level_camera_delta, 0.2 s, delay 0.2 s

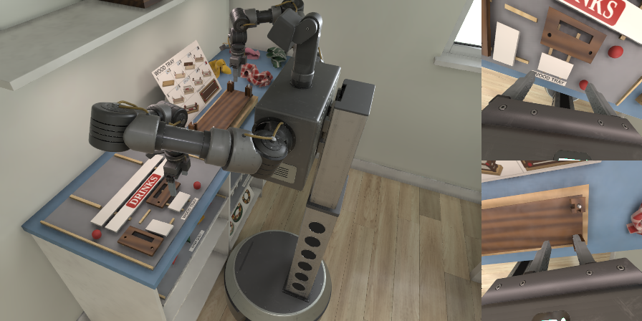R 4 776 1493, 0 100 0, 29 0 96, 44. L -197 841 808, -1 100 0, 24 0 97, 98. Base. Camera 948, 2 67 74, 100 -3 0

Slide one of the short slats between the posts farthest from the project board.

R500500500500500500500 L495518484500517500500 B500500500
